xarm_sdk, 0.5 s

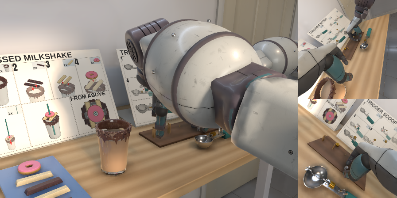R 764 214 29, 5 1 -100, 100 6 5, 11, tips 21 36 153, 23 80 155, 9 55 93. L 695 478 117, 0 0 -100, -66 75 0, 22, tips 22 -29 153, 23 -87 155, 8 -54 93. Camera 223 967 396, 70 -66 -29, -68 -73 2
right.set_servo_cartesian([763.8, 213.7, 29.4, 177.2, -0.1, 93.4])
right.set_gripper_position(81)
right.move_thumb(21.1, 35.6, 152.8)
right.move_index(23.4, 80.2, 154.5)
right.move_middle(8.6, 54.5, 92.7)
left.set_servo_cartesian([695.1, 478.5, 117.3, 179.9, 0.3, -138.6])
left.set_gripper_position(154)
left.move_thumb(21.5, -28.7, 153.2)
left.move_index(22.6, -87.0, 154.9)
left.move_middle(8.2, -54.3, 93.0)

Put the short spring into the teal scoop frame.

right.set_servo_cartesian([763.8, 213.7, 29.3, 177.2, -0.1, 93.4])
right.set_gripper_position(16)
right.move_thumb(21.3, 40.9, 152.8)
right.move_index(23.5, 73.1, 154.6)
right.move_middle(7.8, 54.5, 92.9)
left.set_servo_cartesian([695.3, 478.5, 117.3, 179.9, 0.3, -138.6])
left.move_thumb(21.4, -28.8, 153.2)
left.move_index(22.4, -87.2, 154.9)
left.move_middle(8.2, -54.4, 93.2)
